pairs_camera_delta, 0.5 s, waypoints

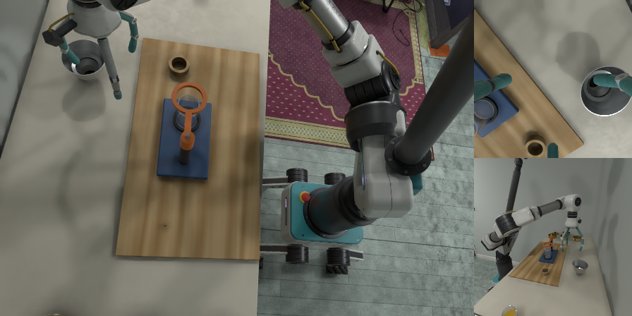R -265 -187 718, -19 31 93, -37 -90 23, 117, tips 0 -65 199, 56 33 199, -56 32 199. Camera 817, 19 -31 -93

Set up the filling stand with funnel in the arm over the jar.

position x=-81 y=-55 z=+47 rotation rx=-0.1 ry=-1.2 rz=+0.4 grip=+1 thumb thumb_x=+0 thumb_y=+0 thumb_z=+0 index index_x=+0 index_y=+0 index_z=+0 middle middle_x=+1 middle_y=+0 middle_z=+0
